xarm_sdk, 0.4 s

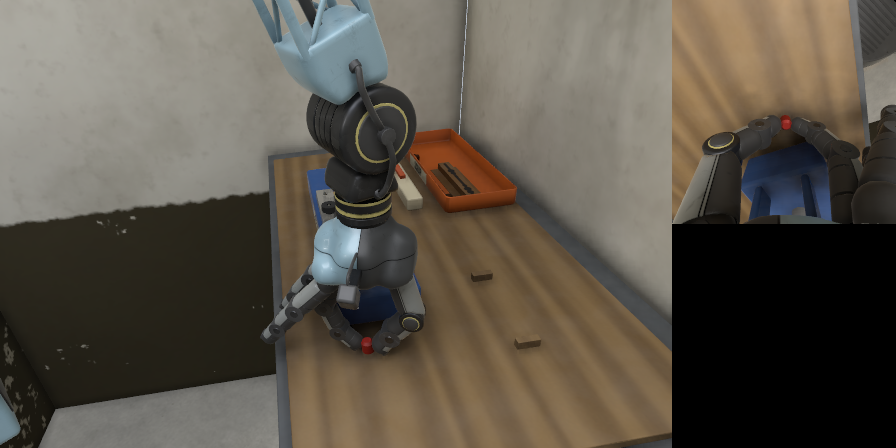R 508 -181 35, 0 0 -100, -50 87 0, 11, tips 0 -16 175, 30 121 161, 0 19 178, -30 120 161. Camera 199 -486 455, 57 65 -50, 72 -69 -7
arm.set_servo_cartesian([508.1, -181.3, 35.1, 179.8, 0.0, -150.1])
arm.set_gripper_position(61)
arm.move_thumb(0.0, -15.5, 175.0)
arm.move_index(30.3, 120.7, 160.5)
arm.move_middle(0.0, 18.6, 177.9)
arm.move_ring(-30.3, 119.8, 160.9)

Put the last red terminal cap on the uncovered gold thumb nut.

arm.set_servo_cartesian([507.9, -181.7, 88.5, 180.0, 0.0, -150.1])
arm.set_gripper_position(2)
arm.move_thumb(0.0, -8.2, 172.4)
arm.move_index(30.3, 107.4, 169.3)
arm.move_middle(0.0, 3.3, 172.4)
arm.move_ring(-30.3, 107.1, 169.4)
